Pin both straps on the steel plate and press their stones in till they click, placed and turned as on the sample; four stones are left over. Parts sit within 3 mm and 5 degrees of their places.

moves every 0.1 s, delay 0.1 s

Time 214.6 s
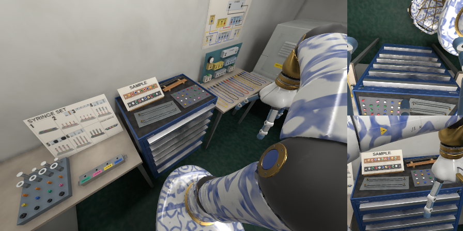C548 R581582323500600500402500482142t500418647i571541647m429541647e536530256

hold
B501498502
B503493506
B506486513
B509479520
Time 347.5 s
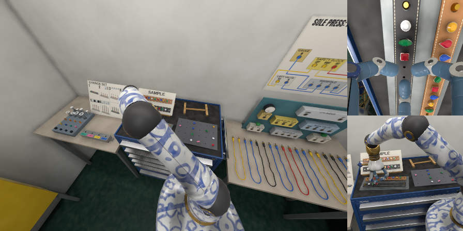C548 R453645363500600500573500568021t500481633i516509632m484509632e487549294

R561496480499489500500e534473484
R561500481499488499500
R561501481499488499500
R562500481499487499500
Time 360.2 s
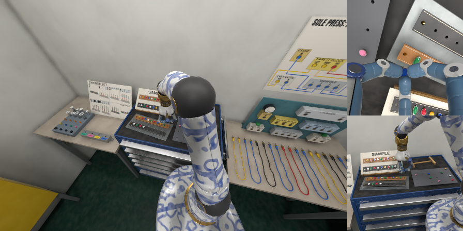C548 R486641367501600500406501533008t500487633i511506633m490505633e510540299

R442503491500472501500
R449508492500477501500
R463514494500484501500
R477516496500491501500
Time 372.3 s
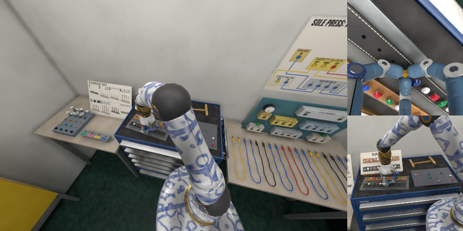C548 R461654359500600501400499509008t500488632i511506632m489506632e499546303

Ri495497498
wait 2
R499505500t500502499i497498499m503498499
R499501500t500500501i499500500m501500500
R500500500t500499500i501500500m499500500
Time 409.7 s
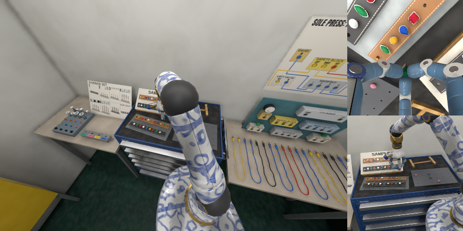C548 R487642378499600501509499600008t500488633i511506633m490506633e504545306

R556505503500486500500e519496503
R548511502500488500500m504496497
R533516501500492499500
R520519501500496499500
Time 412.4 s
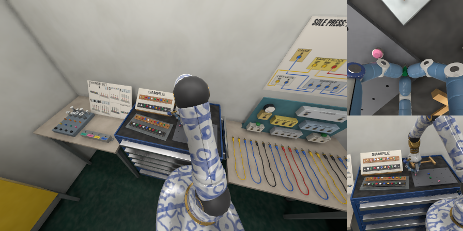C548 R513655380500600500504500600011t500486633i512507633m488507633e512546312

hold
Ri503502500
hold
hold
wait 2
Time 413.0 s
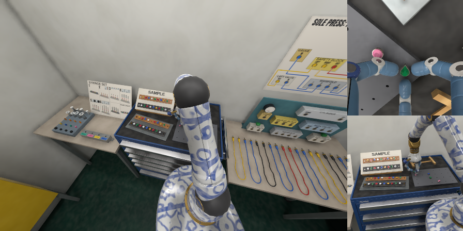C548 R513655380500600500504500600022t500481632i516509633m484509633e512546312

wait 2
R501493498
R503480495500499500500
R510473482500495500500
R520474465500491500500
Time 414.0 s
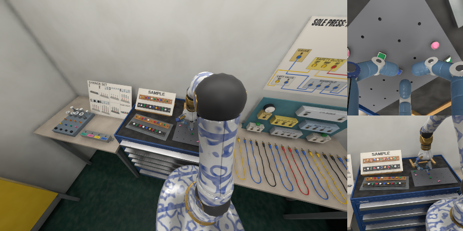C548 R525644359499600501487499599022t500481632i516509633m484509633e523535294

R510513481499497499500
R504507492
hold
hold
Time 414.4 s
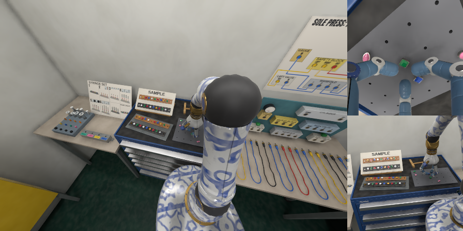C548 R529648352500600501483499599022t500481632i516509633m484509633e526533289

hold
R501508500499499500500
R501515500
R500517501
R500513500
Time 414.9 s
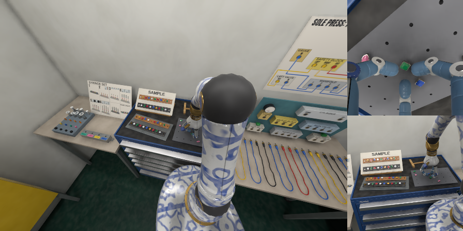C548 R529651352500600500483500598022t500481632i516509633m484509633e525534292

R501507500
R501502500
hold
hold
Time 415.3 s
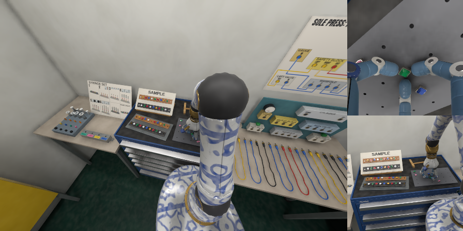C548 R529655352500600500483500598022t500481632i516509633m484509633e524535295

Rt500505500i495498500m505497500
hold
Rt500505500i495497500
Rt500504500i495497499m505497499
Rt500504500i495497500m505497500
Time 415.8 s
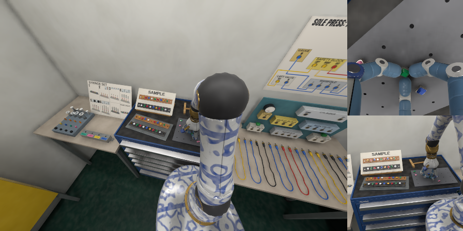C548 R529655352500600500483500598012t500486632i512507633m488507633e524535295

Rt500500499i499499499m501499499
Rt500502498i496498497m504498497
Rt500503496i495497495m505497495
R499494500t500503497i495497496
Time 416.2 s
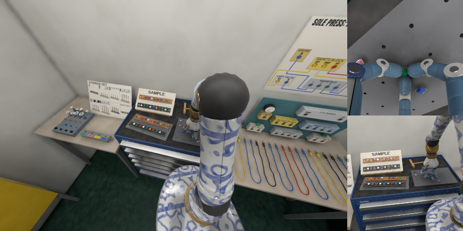C548 R529655352500600500483500598010t500486633i511506633m489506633e524535295

R498484500500501500500t500503498
R489474504500503500500m505497497
R474468509500506500500
R461474515500509500500
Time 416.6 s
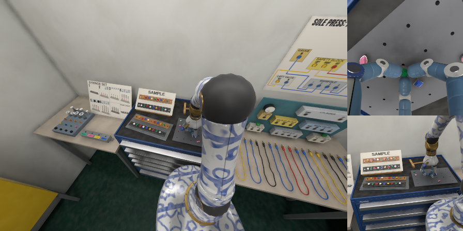C548 R526647353500600500486500599010t500486632i511506633m489506633e524533289

R452486518500511500500
R446496521500512500500
R445500521500513500500
R445500520500513501500
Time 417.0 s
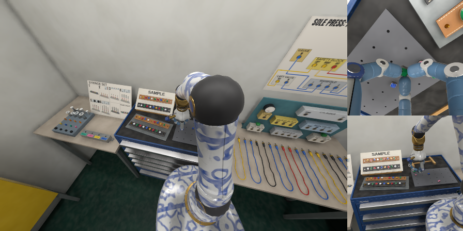C548 R508642360501600500500500600010t500486632i511506633m489506633e519535292

R445500520500513501500e469515516
R444500521501513501500
R445500521501512501500
R448502520501511501500
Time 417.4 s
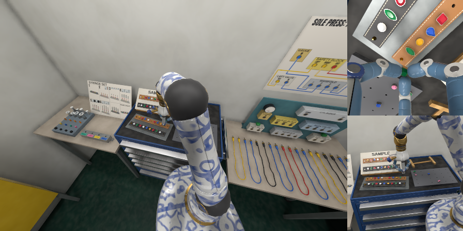C548 R485641368501600499519501598010t500486632i511506633m489506633e506541299

R452507518501510501500
R462512514501507501500
R475516509501504501500
R487514505501502501500
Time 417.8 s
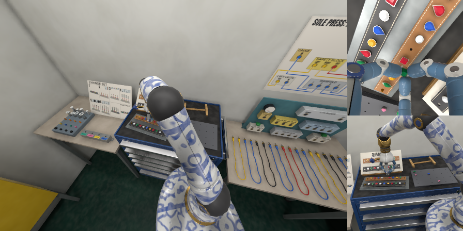C548 R465644375501600499533500594010t500486632i511506633m489506633e495550306

hold
R499501501
hold
hold
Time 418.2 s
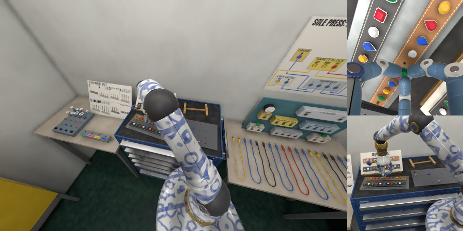C548 R461648376500600500535500594010t500486632i511506633m489506633e492553308

R501504500
R501508500
R501510500
R500508500
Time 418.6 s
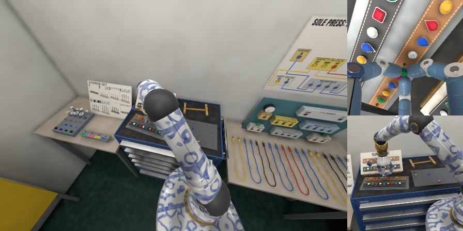C548 R461649376500600500535500594010t500486632i511506633m489506633e492554309

R500505500
Ri496498498m504497497
hold
hold
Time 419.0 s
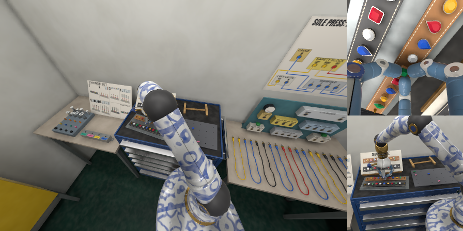C548 R461652376500600500535500594010t500486632i511506633m489506633e491554309

hold
R500501500
R500503500
hold
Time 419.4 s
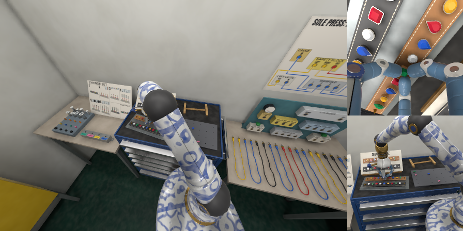C548 R461652376500600500535500594010t500486632i511506633m489506633e491554309

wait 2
Rt500503498i497498498m503498498
Rt500501499i499499499m501499499
Rt500499500i501500500m499500500
Rt500498500i501501500m499501500
Rt500497500i502501500m498501500
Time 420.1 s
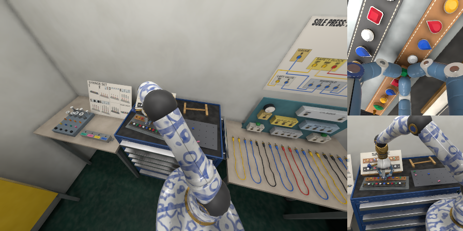C548 R461653376500600500535500594011t500485632i511506633m489506633e491555309

Rt500496500i504503500m496503500
Rt500498500
hold
hold
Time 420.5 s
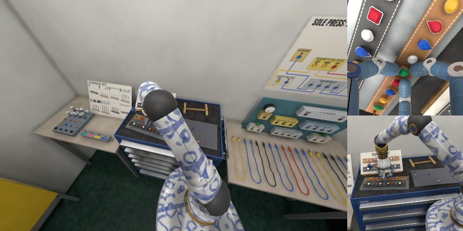C548 R461653376500600500535500594019t500482632i515508633m485508633e491555309

R500498500
R500495500
R500493499
R500493499
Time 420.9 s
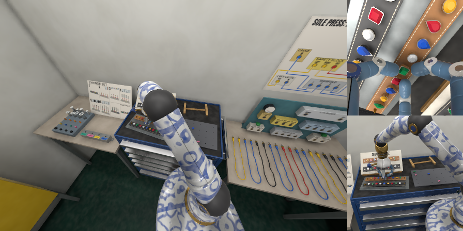C548 R461651376500600500535500594020t500482632i516509633m484509633e491554309

hold
hold
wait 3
R501500499
hold
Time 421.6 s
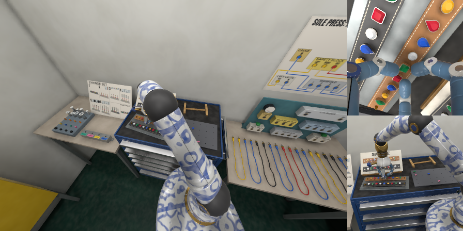C548 R461650376500600500535500594020t500482632i516509633m484509633e492554309

hold
hold
Rt500505500i495497500m505497500
hold
Rt500505500
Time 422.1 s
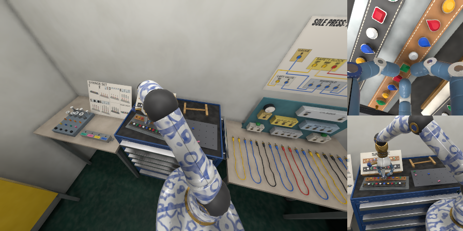C548 R461650376500600500535500594015t500484633i514508633m486508633e492553308

Rt500504500i495497499m505497499
Rt500504500i495497500m505497500
Rt500504500i495497500
Rt500505500i495497500m504498500
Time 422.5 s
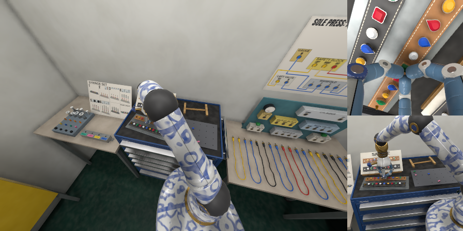C548 R461650376500600500535500594003t500490632i508505633m492504633e492554308

Rt500505500m504498499
R500501500t500501500i498499499m502499499
R500504500t500503498i495497497m505497497
R500506500i495497496
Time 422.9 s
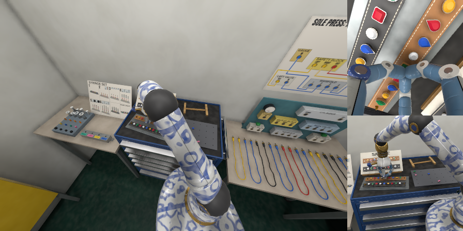C548 R461651376500600500535500594000t500492634i507504634m493504634e492554308

R500508500
R500510500
R500511500
R499511499
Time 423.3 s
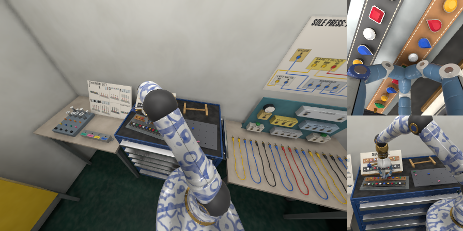C548 R461652377500600501535499594000t500493632i507503632m493503632e491554309

Rt500507496i489494493m511494493
Rt500511493i483491488m517491488
Rt500513491i481490485m519490485
Rt500512492
R500509500
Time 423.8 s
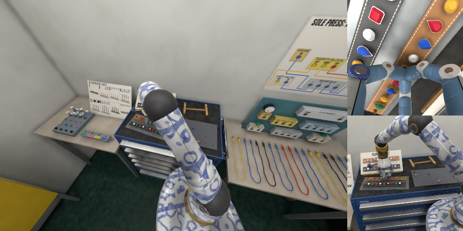C548 R461652377499600501535499594000t500494631i506503631m494503631e491554310

hold
R500506500t500508496i486492491m513492491
R500501499t500485511i507504509m492504509
R500492499t500460517i535520516m467519515
R500484499t500447515i547527514m458524514
R498475498t500460507i545526508m455526508
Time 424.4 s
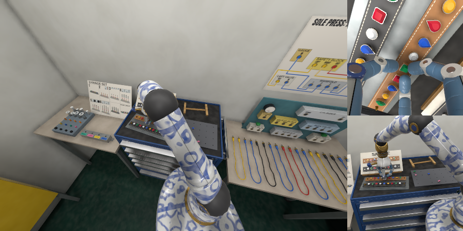C548 R461650376500600500534500594036t500470645i521512644m480512643e492554309

R494467495t500478499i525514500m473516501
R486462489i509506499m488507499
R478462481t500496499
R473463476
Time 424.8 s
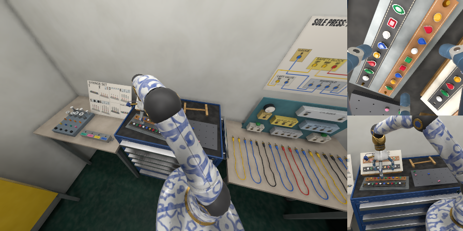C548 R457636373500600501535500594109t500438646i554531647m446532647e494550304

R471463475
R474469478
R481477483
R489486490
